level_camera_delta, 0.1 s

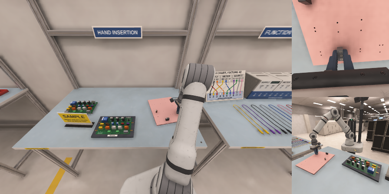R 287 630 597, 0 100 1, -21 -1 98, 13. Base. Head -17 38. Camera 658, 0 61 79, 100 0 0

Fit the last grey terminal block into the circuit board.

R500495499500500500487 B500500500
